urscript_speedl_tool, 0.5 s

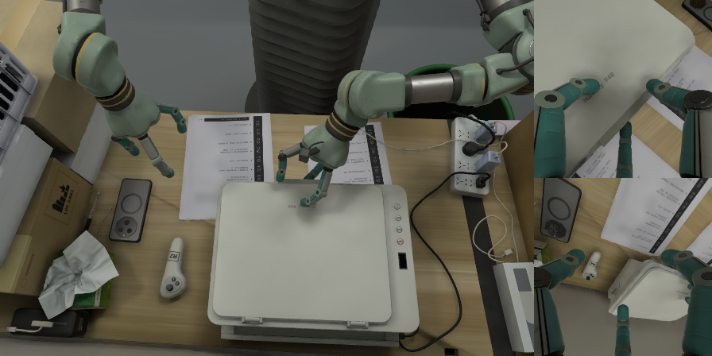R -235 667 327, 19 97 -16, 98 -20 -8, 103, tips 0 -60 147, 52 30 147, -52 30 147. L 41 747 277, -47 77 -43, -87 -32 38, 70, tips 0 41 147, 35 -21 147, -43 -20 147. Base. Camera 1667, -3 93 37, 100 4 0

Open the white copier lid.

speedl(in_tool([0.000, 0.000, 0.000, 0.00, 0.00, 0.00]), a=5) # right
rq_move(68) # right
set_thumb([0.000, 0.000, 0.000]) # right
set_index([0.000, 0.000, 0.000]) # right
set_middle([0.000, 0.000, 0.000]) # right
speedl(in_tool([0.075, 0.030, -0.080, 0.02, 0.02, -0.04]), a=5) # left
rq_move(160) # left
set_thumb([0.000, 0.000, 0.000]) # left
set_index([0.000, 0.000, 0.000]) # left
set_middle([0.015, 0.000, -0.003]) # left
set_base([0.000, 0.000, 0.000])
